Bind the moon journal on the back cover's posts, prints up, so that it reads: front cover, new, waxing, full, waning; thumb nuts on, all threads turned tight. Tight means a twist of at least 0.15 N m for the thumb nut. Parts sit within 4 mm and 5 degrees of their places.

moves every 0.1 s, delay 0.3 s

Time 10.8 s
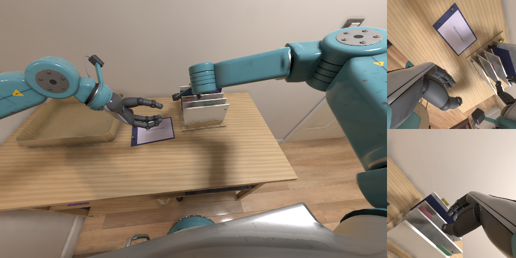C552 R509587366513594531485471594023t515528625i521565626m504566626e577532316 L476573322593526526525403507033t515477624i521429625m504429625e385541263 E489552

R500519503
R500518503t500499500
R500512501
hold
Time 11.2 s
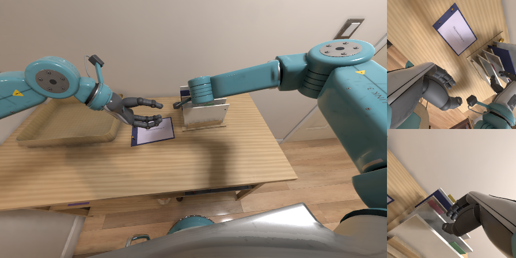C552 R508596367513594531485471594020t515530624i521564626m504565625e575537317 L476573322593526526525403507033t515477624i521429625m504429625e385541263 E489552

hold
hold
Rt500504500i500495500m500495500
hold
R500501500500500500500t500504500i500495500m500495500
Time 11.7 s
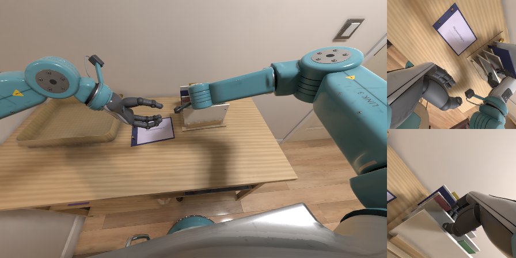C552 R508600368513594531485471594019t515530624i521564625m504565625e574539317 L476573322593526526525403507033t515477624i521429625m504429625e385541263 E489552

Rt500504500i500495500m500495500
Ri500495500m500495500
Rt500504500i500495500m500495500
Rt500504500i500494500m500494500
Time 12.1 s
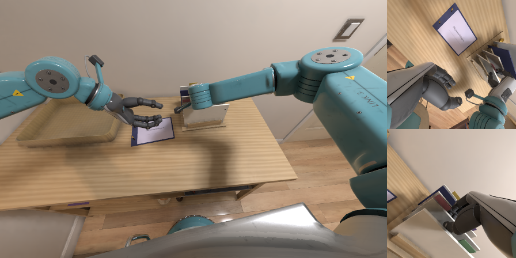C552 R508601368513594531485471595010t515534624i521559625m504560625e575539317 L476573322593526526525403507033t515477624i521429625m504429625e385541263 E489552

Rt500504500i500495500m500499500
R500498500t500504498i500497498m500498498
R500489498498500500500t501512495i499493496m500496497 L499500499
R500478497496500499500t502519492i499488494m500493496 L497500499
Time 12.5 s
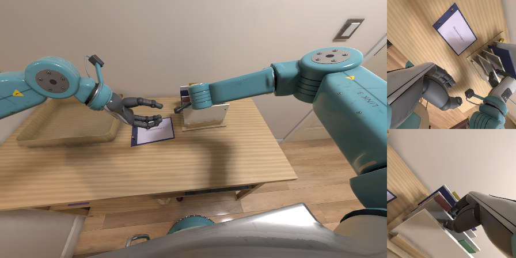C552 R508601368513594531485471594002t515537625i521554626m504555626e574539317 L476573322593526526525403507033t515477624i521429625m504429625e385541263 E489552

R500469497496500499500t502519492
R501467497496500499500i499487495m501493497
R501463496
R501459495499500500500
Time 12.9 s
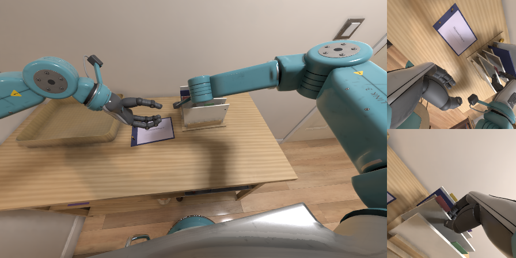C552 R508595367514595528485474595000t515539624i521554625m504555625e575536317 L475573322593526526525403507033t515477624i521429625m504429625e384541262 E489552

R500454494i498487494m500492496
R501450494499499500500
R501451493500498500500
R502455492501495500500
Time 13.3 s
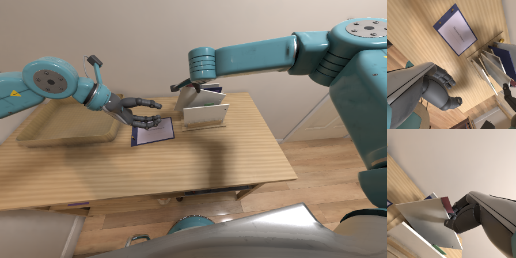C552 R508578365514596525485477596000t515540623i522554625m505555626e577528316 L475573322593526526525403507033t515477624i521429625m504429625e384541262 E489552

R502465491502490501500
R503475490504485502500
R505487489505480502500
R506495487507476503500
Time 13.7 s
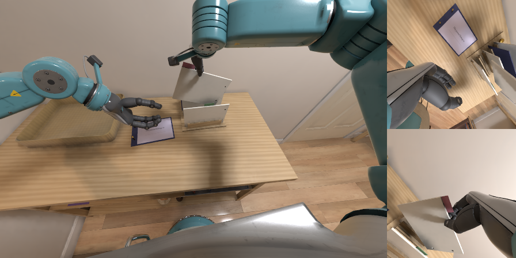C552 R509559362512596527479476595000t515540623i520554625m504554625e580518313 L475573322593526526525403507033t515477624i521429625m504429625e384541262 E489552

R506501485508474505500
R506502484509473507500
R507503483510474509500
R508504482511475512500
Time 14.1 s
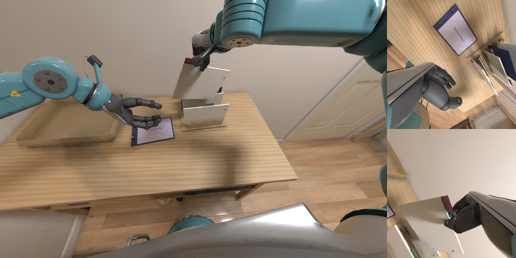C552 R510554357498593537453467582000t515540623i520554625m504554625e593518308 L475573322593526526525403507033t515477624i521429625m504429625e384541262 E489552

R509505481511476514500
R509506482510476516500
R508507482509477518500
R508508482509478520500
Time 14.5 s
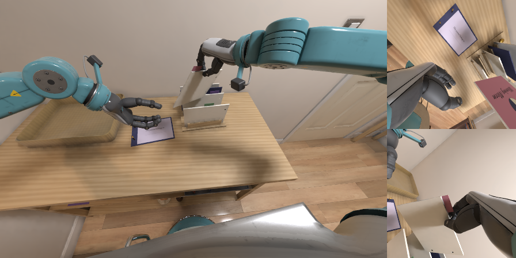C552 R512555350470584545433448553000t515540623i520554625m504554625e612528299 L475573322593526526525403507033t515477624i521429625m504429625e384541262 E489552

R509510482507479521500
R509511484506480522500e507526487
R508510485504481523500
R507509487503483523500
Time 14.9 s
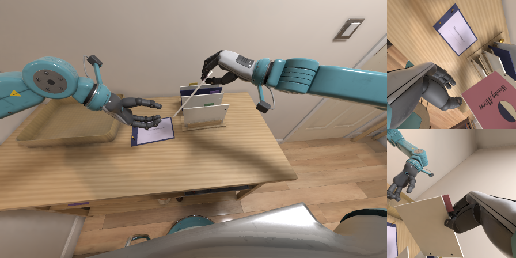C552 R514556342435565540438425522000t515540623i520554625m504554625e624540287 L475573322593526526525403507033t515477624i521429625m504429625e384541262 E489552

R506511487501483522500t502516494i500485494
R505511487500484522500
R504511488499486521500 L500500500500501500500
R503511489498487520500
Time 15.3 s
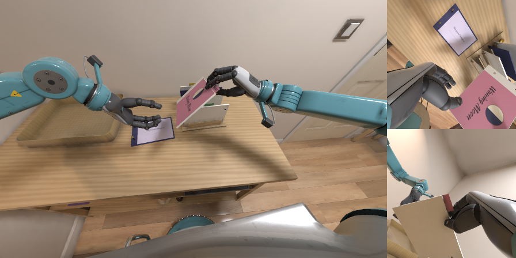C552 R517560334410538522462408503000t515540623i520554625m504554625e626549284 L475573322593526526525403507033t515477624i521429625m504429625e384541262 E489552

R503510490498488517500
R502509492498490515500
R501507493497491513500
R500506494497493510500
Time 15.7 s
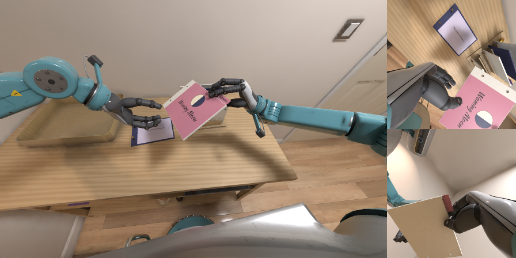C552 R519562328400509502491400499000t515539623i522553625m504554625e620558288 L475573322593526526525403507033t515477624i521429625m504429625e384541262 E489552

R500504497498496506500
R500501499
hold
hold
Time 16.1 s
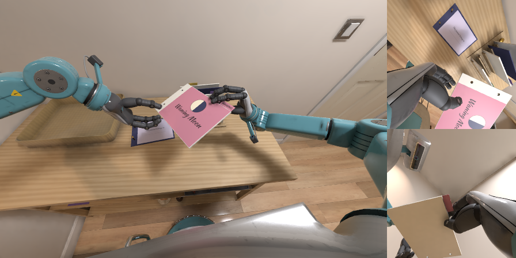C552 R520565325401493491507400502000t515539623i522553625m504554625e615565291 L475573322593526526525403507033t515477624i521429625m504429625e384541262 E489552

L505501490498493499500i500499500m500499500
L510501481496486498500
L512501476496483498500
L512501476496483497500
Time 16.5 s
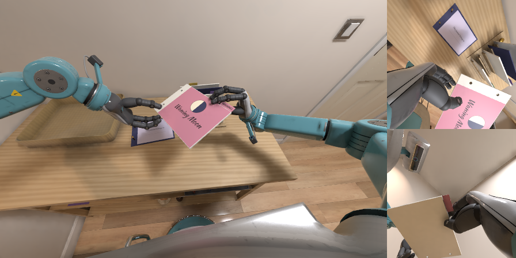C552 R520565325401492490508400503000t515539623i522553625m504554625e614566292 L475573322593526527525403508033t515477624i521429625m504429625e384541262 E489552

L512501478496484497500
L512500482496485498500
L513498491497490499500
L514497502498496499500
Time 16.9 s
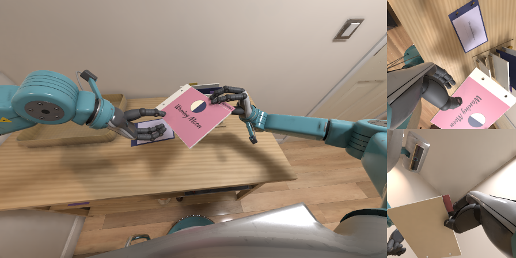C552 R520565325401492490508400503000t515539623i522553625m504554625e614566292 L480573313585524547518403518034t515477624i521429625m504428625e383539260 E489552

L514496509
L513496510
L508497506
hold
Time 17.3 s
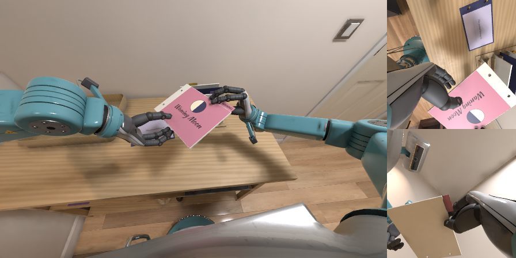C552 R520565325401492490508400503000t515539623i522553625m504554625e614566292 L485572311579525556514404523034t515477624i521429625m504428625e386538264 E489552

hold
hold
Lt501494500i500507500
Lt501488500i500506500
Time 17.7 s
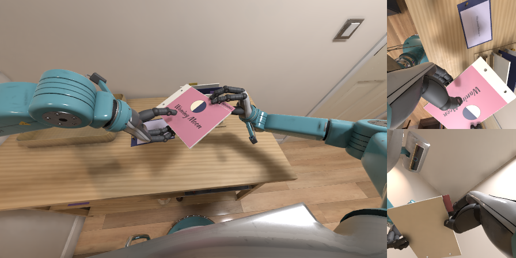C552 R520565325401492490508400503000t515539623i522553625m504554625e614566292 L488571313579525556514404524034t515477624i521429625m504428625e389538268 E489552

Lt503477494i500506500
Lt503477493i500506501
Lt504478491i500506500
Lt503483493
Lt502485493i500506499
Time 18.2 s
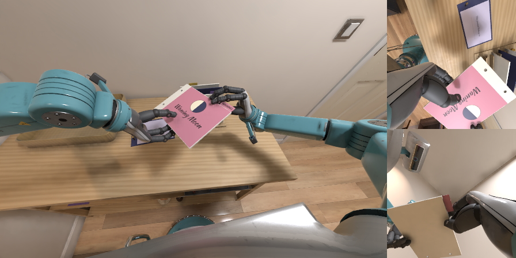C552 R520565325401492490508400503000t515539623i522553625m504554625e614566292 L488571313579525556514404524020t516466623i521434625m504428625e389538268 E489552

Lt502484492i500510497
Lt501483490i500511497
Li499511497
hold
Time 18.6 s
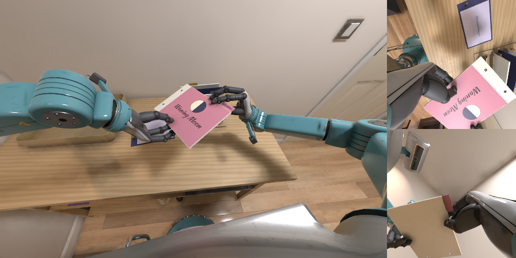C552 R519565325401492490508400503000t515539623i522553625m504554625e614566292 L488571313579525556514404524003t519450618i521436626m504428625e389538268 E489552

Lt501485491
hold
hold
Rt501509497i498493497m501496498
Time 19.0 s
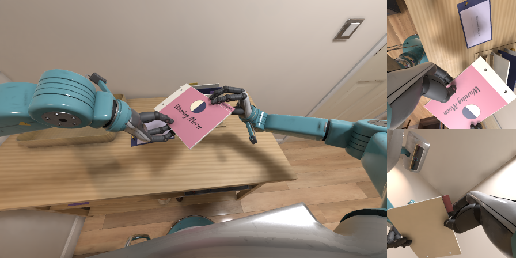C552 R519565325401492490508400503000t515539624i522553625m504554625e614566292 L488571313579525556513404524000t519446617i521434627m504428625e389538268 E489552

Rt500501500i500500501m500499500
Rt500499500i500501500m500501500
R502499501t500499500i501501500m500502500 L500500500
R508497507t500499500i500502499m500503500
R516495514501501499500t500499500i500503500m500504500
R517495520501503496500t500492500i500510500m500509500
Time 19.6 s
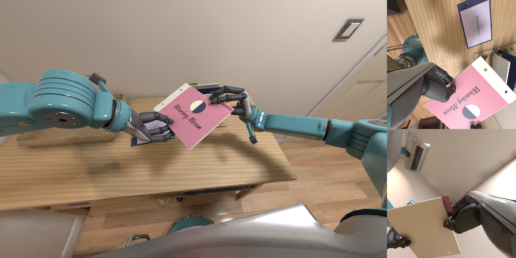C552 R520565325401492490508400503003t515536624i522554626m504555626e614566292 L488571313579525556513404524000t519446617i521433627m504428625e389538268 E489552

R513497522501504491500t500486500i500514500m500513500 L499500501500498500500
R506501525501507485500t500489500i499512500 L493501506500491501500m500502501
R500504528502511480500t500494500m500506500 L486503510500484502500m500504500
R496507530503514476500t500499500 L483505513499481503500m500506500e502495502
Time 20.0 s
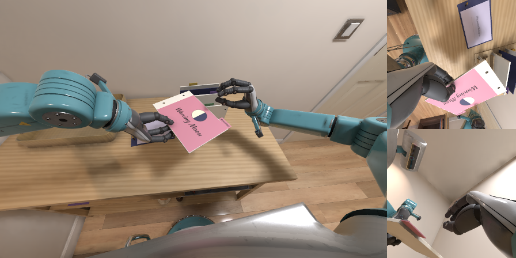C552 R525563330400494492506400502010t515534624i522558626m504560626e615564291 L488572313579525556514404524000t518445616i522433627m504427625e389538268 E489552

R492509531502515474500 L482505513499480503500m500507499
R491510532500518474500e506478500 L483505513499480503500m500507498
R491510532499520475500e504476502 L483505513499480502500
R490510532497522477500e501477504 L483505514499480502500
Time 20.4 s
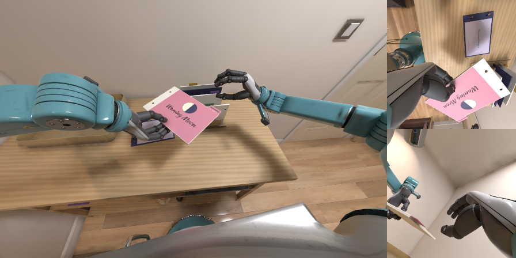C552 R525566344404526509474403500031t515523624i521570626m504570626e618557291 L482573318563528572511405528000t518444616i522433627m504428626e389537268 E489552

R489511532496524479500 L483505514499480503500
R488512532494526481500 L483505514499480503500
R488511533493526482500 L483505515499480503500
R489509532492527484500 L483505515499480503500
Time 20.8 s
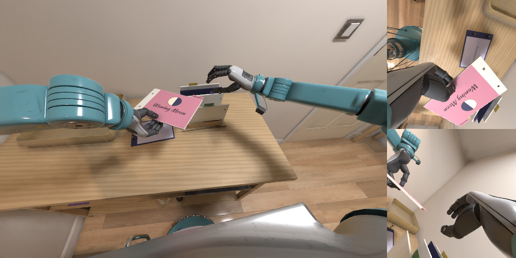C552 R522572359425557533445418515031t515523624i521570626m504570626e619548292 L473576324539531587506405532000t518444616i521433627m504431625e391536271 E489552

R489506532491528486500e473512522 L484505515499480503500
R489504532490528488500e465505527 L484506514499480502500
R489501532490529489500 L484507514499481502500
R489504530489528490500 L485512513500484502500
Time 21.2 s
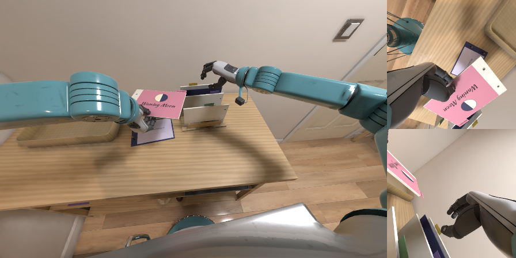C552 R518577374458577549438437547031t515524624i521570626m504570626e614550297 L465578331510534593500406534000t518444616i521433627m504431625e396537275 E489552

R489505529489527492500 L488518511500488502500e508505506
R490510527490525493500 L491526508500492502500
R491514524491522494500 L493531506500495501500
R492518521492520496500 L495536504500497500500
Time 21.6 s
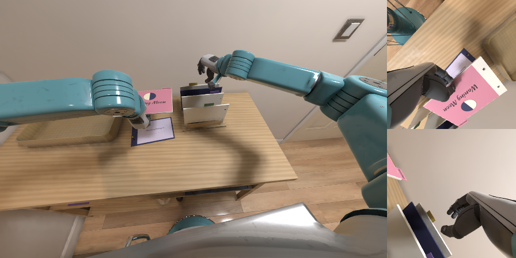C552 R515578387490588546455455577031t515524624i521570626m504570626e597550309 L457582337485535593494406535000t518444616i521433627m504431625e400538278 E489552

R493520517494517497500 L495537504
R495514509496510498500 L496537503500499500500
L496535502
L498530502e503513499
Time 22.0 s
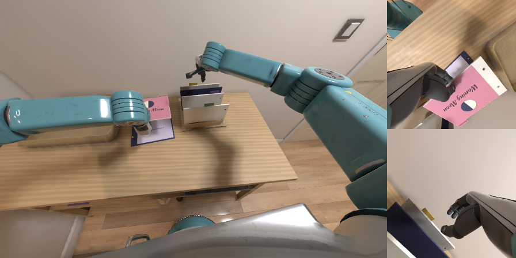C552 R513585397510594534480469593031t515524624i521570626m504570626e576549316 L454596339478535591493406534000t518444616i521433627m504431625e402544280 E489552

L498524501
L499514500
hold
R500500500 L500501500
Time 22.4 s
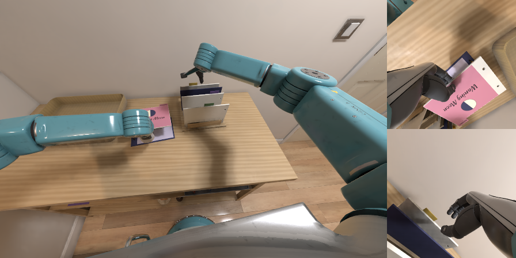C552 R512587398513594531485471595031t515524624i521570626m504570626e569549317 L453610340477535591493406534000t518444616i521433627m504431625e403552279 E489552

L500500500
R500502500t500504500i500496500m500497500 L500501500
R500509502i500497499m500498499 L500505499501500498500
R500518503t501510498i499493499m500496499 L500510499502500495500
